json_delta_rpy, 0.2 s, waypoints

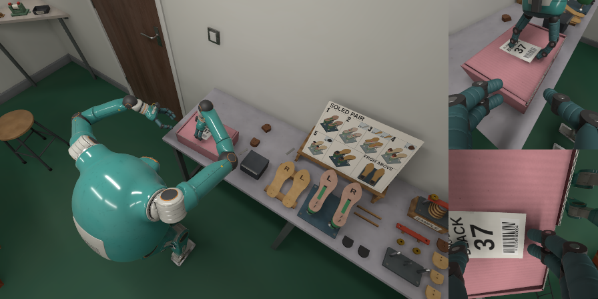R 505 -8 108, -12 16 -98, -99 -10 11, 80, tips 0 -84 141, 12 14 147, -12 13 147. L 454 152 177, 39 -68 -62, -87 -50 1, 54, tips 0 36 146, 12 -35 146, -12 -35 146. Base. Camera -90 -584 1213, 45 31 -84, 55 -83 -2

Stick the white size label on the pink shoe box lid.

{"right": {"position": {"x": -16.3, "y": -0.5, "z": -2.0}, "rotation": {"roll": 0.0, "pitch": 0.3, "yaw": 0.0}, "grip": 0.62, "thumb": {"thumb_x": 0.0, "thumb_y": 1.6, "thumb_z": 1.5}, "index": {"index_x": 0.0, "index_y": 0.2, "index_z": 0.2}, "middle": {"middle_x": 0.0, "middle_y": 0.3, "middle_z": -0.8}}, "left": {"position": {"x": 0.3, "y": -0.1, "z": -0.2}, "rotation": {"roll": 0.1, "pitch": 0.0, "yaw": 0.0}, "index": {"index_x": 0.0, "index_y": 0.5, "index_z": 0.2}, "middle": {"middle_x": 0.0, "middle_y": -0.4, "middle_z": 0.0}}}
